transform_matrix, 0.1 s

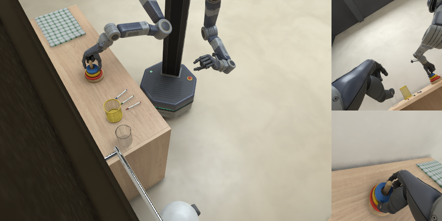R 550 -367 927, 38 1 -93, 4 -100 0, 42, tips 15 9 125, 15 87 125, 6 45 63, -10 43 56, -22 42 51. L 426 190 950, 54 -82 -18, -9 15 -98, 26, tips 15 -18 124, 15 -75 125, 7 -43 74, -10 -40 66, -22 -39 59. Camera 1353 151 1914, -53 -6 -85, -19 98 5
right matrix: 0.925 0.040 0.377 0.550 0.037 -0.999 0.014 -0.367 0.377 0.001 -0.926 0.927; gripper: 0.042; thumb: 0.015 0.009 0.125; index: 0.015 0.087 0.125; middle: 0.006 0.045 0.063; ring: -0.010 0.043 0.056; little: -0.022 0.042 0.051
left matrix: -0.839 -0.091 0.537 0.426 -0.544 0.152 -0.825 0.190 -0.007 -0.984 -0.177 0.950; gripper: 0.026; thumb: 0.015 -0.018 0.124; index: 0.015 -0.075 0.125; middle: 0.007 -0.043 0.074; ring: -0.010 -0.040 0.066; little: -0.022 -0.039 0.059

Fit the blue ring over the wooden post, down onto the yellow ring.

right matrix: 0.925 0.039 0.377 0.550 0.037 -0.999 0.014 -0.367 0.378 0.001 -0.926 0.927; gripper: 0.055; thumb: 0.015 -0.001 0.125; index: 0.015 0.094 0.125; middle: 0.006 0.044 0.068; ring: -0.010 0.041 0.060; little: -0.022 0.040 0.055
left matrix: -0.839 -0.091 0.537 0.426 -0.544 0.151 -0.825 0.190 -0.006 -0.984 -0.176 0.950; index: 0.016 -0.075 0.125; little: -0.021 -0.039 0.059
